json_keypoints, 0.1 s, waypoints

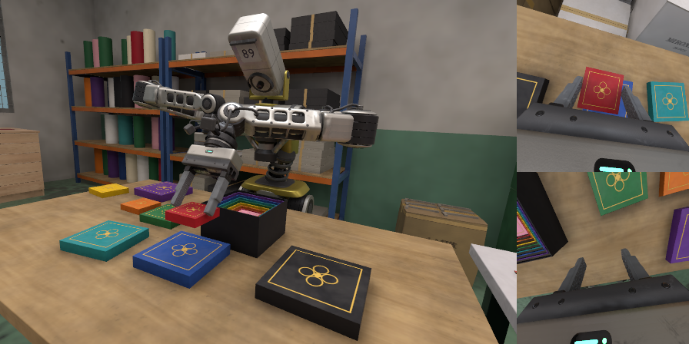R 310 -50 937, 0 0 -100, 0 -100 0, 65. L 593 132 937, 62 2 -79, 3 -100 0, 71. Base. Camera 949 459 1097, -87 -46 -19, -48 88 5
{"right": {"points": [310.4, -50.3, 1057.0, 310.2, -7.9, 937.0, 310.4, -92.6, 937.0]}, "left": {"points": [518.8, 129.3, 1031.5, 594.4, 86.1, 937.1, 591.3, 177.3, 937.0]}, "base": [0.0, 0.0, 0.000]}

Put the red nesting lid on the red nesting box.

{"right": {"points": [310.1, -50.9, 1057.7, 309.9, -8.0, 937.9, 310.8, -92.7, 937.5]}, "left": {"points": [439.9, 127.6, 1039.5, 515.9, 87.3, 944.9, 512.3, 175.3, 945.5]}, "base": [-0.2, 0.0, 0.000]}
